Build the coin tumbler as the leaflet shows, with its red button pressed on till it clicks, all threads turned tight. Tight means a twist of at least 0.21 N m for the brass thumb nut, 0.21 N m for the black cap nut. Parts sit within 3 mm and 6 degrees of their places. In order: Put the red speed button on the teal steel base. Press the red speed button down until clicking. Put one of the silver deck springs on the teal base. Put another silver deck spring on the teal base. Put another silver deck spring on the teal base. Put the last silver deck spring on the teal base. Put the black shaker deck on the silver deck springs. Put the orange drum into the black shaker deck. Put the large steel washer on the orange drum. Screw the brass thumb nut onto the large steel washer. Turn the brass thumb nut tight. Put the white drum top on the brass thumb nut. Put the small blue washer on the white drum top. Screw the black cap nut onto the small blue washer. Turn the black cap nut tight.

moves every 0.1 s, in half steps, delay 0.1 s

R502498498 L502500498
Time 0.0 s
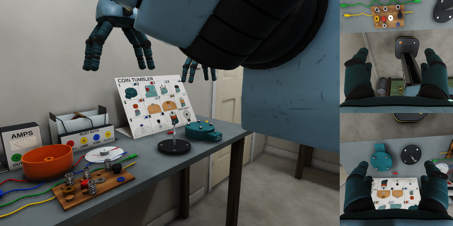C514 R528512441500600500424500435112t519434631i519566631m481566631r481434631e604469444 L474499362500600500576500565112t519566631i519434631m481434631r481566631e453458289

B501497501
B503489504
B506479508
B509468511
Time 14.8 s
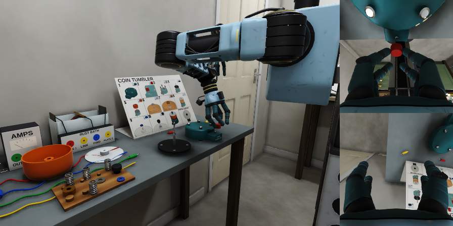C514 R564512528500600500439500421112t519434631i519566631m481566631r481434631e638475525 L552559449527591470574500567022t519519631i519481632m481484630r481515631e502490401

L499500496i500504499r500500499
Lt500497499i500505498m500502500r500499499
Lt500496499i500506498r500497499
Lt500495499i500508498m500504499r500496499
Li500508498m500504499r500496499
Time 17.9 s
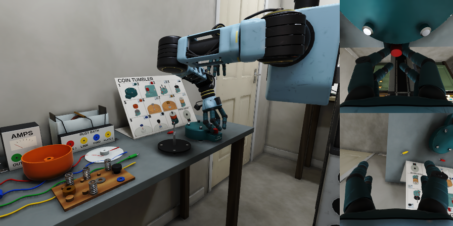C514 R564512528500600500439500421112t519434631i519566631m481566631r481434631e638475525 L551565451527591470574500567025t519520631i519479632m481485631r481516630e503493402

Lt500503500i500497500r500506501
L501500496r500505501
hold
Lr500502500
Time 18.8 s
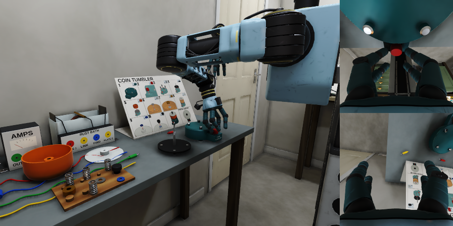C514 R563512529500600500439500421112t519434631i519566631m481566631r481434631e638475525 L551565451524594474574500567033t519524631i519475631m481476631r481524631e502491401

L509482488545500539500
L509484490540500534500
L506488493526500520500
hold
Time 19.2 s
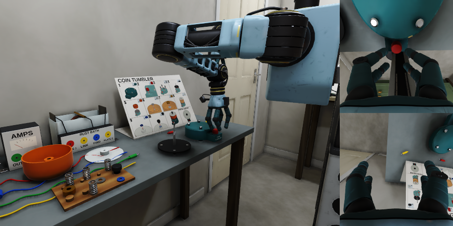C514 R564512528500600500439500421112t519434631i519566631m481566631r481434631e638475525 L551562451503600497574500567033t519524631i519475631m481476631r481524631e500483399

hold
hold
hold
Lt500495500i500506500m500504501r500495500
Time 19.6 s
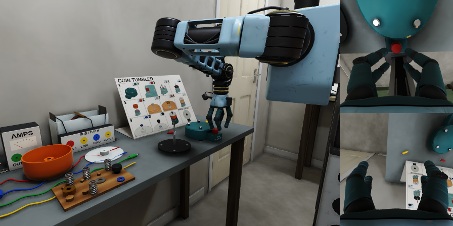C514 R563512528500600500439500421112t519434631i519566631m481566631r481434631e638475525 L551562451501600500574499567033t519524631i519475631m481476631r481524631e500482399

L501500496t500494500
Lt500494500i500506500r500495500
Lt500494500i500506500m500505500r500495500
Lt500494500i500506500m500506500r500495500
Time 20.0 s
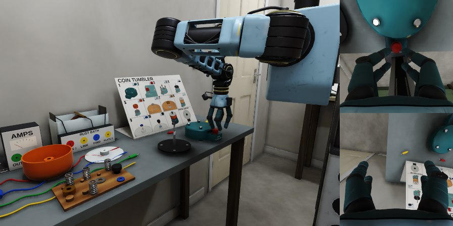C514 R564512528500600500439500421112t519434631i519566631m481566631r481434631e638475525 L551562450501600500574499567020t519518631i519482631m481480631r481519631e500482398

Lt500494500i500506500m500506500r500495500
Lt500494500i500506500m500506500r500495500
Lt500494500i500506500m500506500r500495500
Lt500494500i500506500m500506500r500495500
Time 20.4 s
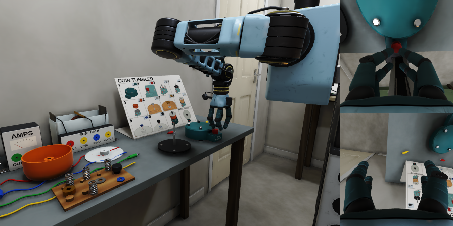C514 R564512528500600500439500421112t519434631i519566631m481566631r481434631e638475525 L551562450501600500574499567006t519511631i519489632m481487631r481513631e500482398

Lt500494500i500506500m500506500r500495500
Li500506500m500506500r500495500
L500502498m500505500r500495500
Lr500495500
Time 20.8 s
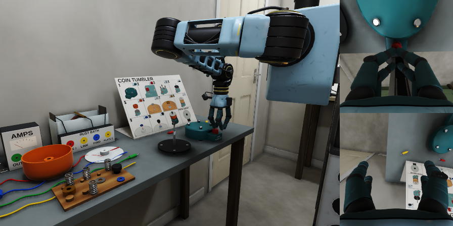C514 R564512528500600500439500421112t519434631i519566631m481566631r481434631e638475525 L551562450501600500574499567000t519506632i519493632m481493632r481508631e500482399

Lt500495498i500507497m500505498r500495498
L501502496r500497498
Lt500496498i500506497
L501502496t500496498i500506497r500497498
Lt500495498i500507497m500505498r500496498
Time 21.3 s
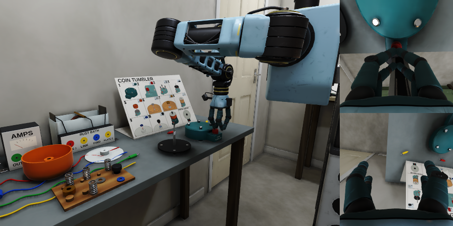C514 R564512528500600500439500421112t519434631i519566631m481566631r481434631e638475525 L552562450501600500574499567000t519506632i519493632m481495631r481508631e500482399

L500502498r500495498
L500504498t500496498i500507497
L500508498
L500510498
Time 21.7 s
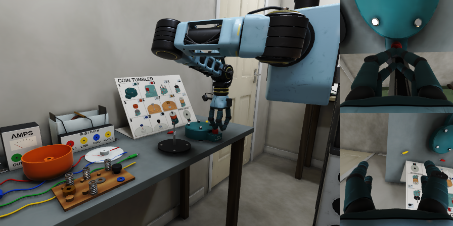C514 R564512528500600500439500421112t519434631i519566631m481566631r481434631e638475525 L552563450501600500574499567000t519506631i519493632m481495631r481507631e501483399

L498514498i500506497
L500516498t500496498
L500520498t500486493i500521489m500520489r500481490
L498526498t500476484i500535474m500534474r500466476
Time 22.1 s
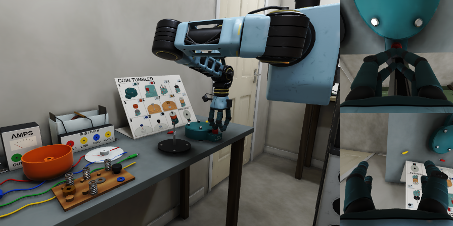C514 R564512528500600500439500421112t519434631i519566631m481566631r481434631e638474525 L552564450500600501574499567000t519505631i519494631m481495631r481507631e501483399

L498530498498500500500t500470478i500543462m500541462r500459464
hold
hold
L500528500t500471479
